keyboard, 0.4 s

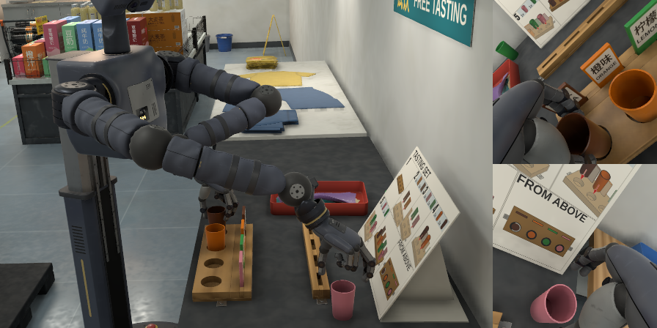R 187 675 1124, 0 100 0, 96 0 -28, 80, tips 15 -1 125, 24 94 126, 7 94 125, -10 40 66, -22 39 60. L -107 703 1502, 0 100 0, -99 0 16, 44, tips 15 -12 125, 24 -70 126, 6 -72 125, -10 -43 56, -22 -42 51. Base. Camera 785, -1 35 94, 100 4 0

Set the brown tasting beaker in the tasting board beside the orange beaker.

L> a1 f7 w1 x15 thumb 1 -1 0
